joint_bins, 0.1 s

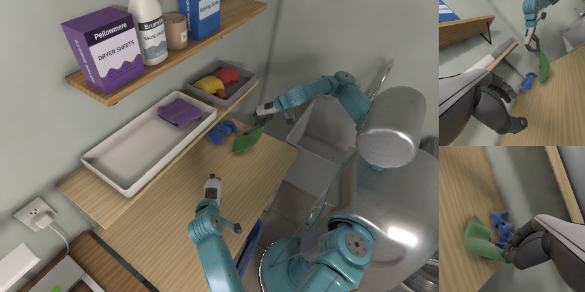R joints 102 52 -84 122 -121 83 -135, 510 -211 1040, 9 -27 -96, 94 35 -1, 0, tips 18 44 122, 21 56 125, 4 55 123. L joints 110 84 -97 118 128 -39 -39, 459 246 1078, 22 -36 -91, -48 77 -42, 42, tips 15 -18 124, 21 -75 126, 4 -76 125. Torso joints 284. Base. Camera 229 590 1787, 36 -56 -75, -82 -57 3

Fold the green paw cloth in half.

136 125 126 128 135 128 132 0 128 128 128 128 128 128 128 128 128 128 128 128 128 128 128 128 115 128 128 128 128 128 128 128 128 128 128 128 128 128
